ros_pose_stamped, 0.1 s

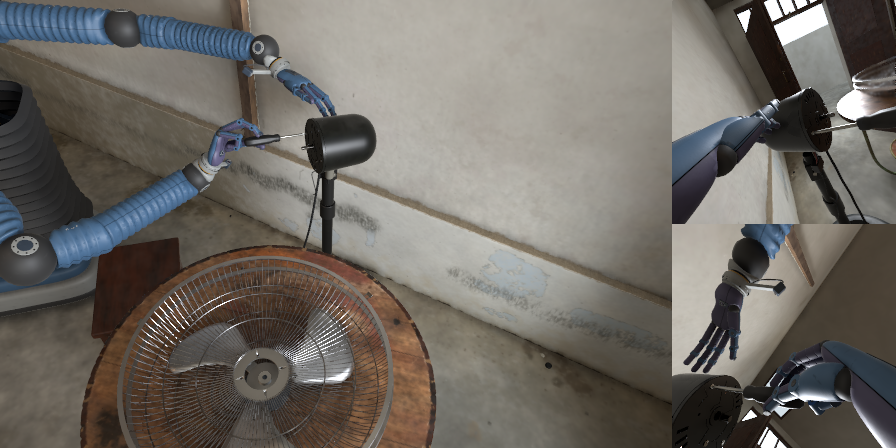R 899 -433 832, 86 -46 23, -6 35 93, 18, tips 14 25 145, 23 56 142, 6 61 142, -9 36 58. L 1039 -350 818, 4 -54 -84, -68 60 -41, 6, tips 62 -120 84, 26 -136 133, 1 -146 137, -19 -135 133. Camera 765 -1476 1616, 23 65 -73, 96 -29 5
right_pose: {position: {x: 0.8986, y: -0.4331, z: 0.8324}, orientation: {x: 0.482, y: 0.391, z: 0.303, w: 0.724}}
right_gripper: {position: 0.0181}
right_thumb: {thumb_x: 0.0137, thumb_y: 0.0252, thumb_z: 0.1446}
right_index: {index_x: 0.0230, index_y: 0.0559, index_z: 0.1416}
right_middle: {middle_x: 0.0059, middle_y: 0.0608, middle_z: 0.1422}
right_ring: {ring_x: -0.0089, ring_y: 0.0360, ring_z: 0.0578}
left_pose: {position: {x: 1.0386, y: -0.3501, z: 0.8183}, orientation: {x: 0.358, y: -0.891, z: 0.265, w: 0.087}}
left_gripper: {position: 0.0063}
left_thumb: {thumb_x: 0.0619, thumb_y: -0.1200, thumb_z: 0.0837}
left_index: {index_x: 0.0265, index_y: -0.1362, index_z: 0.1326}
left_middle: {middle_x: 0.0007, middle_y: -0.1465, middle_z: 0.1373}
left_ring: {ring_x: -0.0187, ring_y: -0.1347, ring_z: 0.1332}

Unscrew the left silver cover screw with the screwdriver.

right_pose: {position: {x: 0.9009, y: -0.4326, z: 0.8311}, orientation: {x: 0.414, y: 0.412, z: 0.275, w: 0.764}}
right_gripper: {position: 0.0031}
right_thumb: {thumb_x: 0.0167, thumb_y: 0.0422, thumb_z: 0.1445}
right_index: {index_x: 0.0218, index_y: 0.0503, index_z: 0.1388}
right_middle: {middle_x: 0.0069, middle_y: 0.0518, middle_z: 0.1392}
right_ring: {ring_x: -0.0089, ring_y: 0.0361, ring_z: 0.0578}
left_pose: {position: {x: 1.0386, y: -0.3502, z: 0.8184}, orientation: {x: 0.358, y: -0.891, z: 0.266, w: 0.087}}
left_thumb: {thumb_x: 0.0615, thumb_y: -0.1208, thumb_z: 0.0835}
left_index: {index_x: 0.0263, index_y: -0.1360, index_z: 0.1324}
left_middle: {middle_x: 0.0006, middle_y: -0.1464, middle_z: 0.1374}
left_ring: {ring_x: -0.0188, ring_y: -0.1347, ring_z: 0.1332}
